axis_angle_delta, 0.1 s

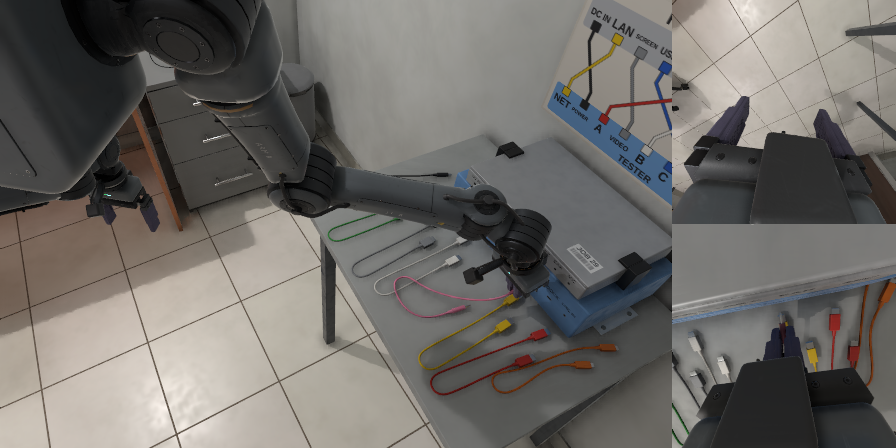R 199 -704 834, 19 -26 -95, -80 -60 0, 7. L 220 120 820, 0 0 -100, 0 -100 0, 94. Base. Camera -342 -443 1604, 63 12 -77, 19 -98 1

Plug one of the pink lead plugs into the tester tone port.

right position: 0.3 -0.2 0.0; gripper: 0.0
base: 0.0 0.0 0.0
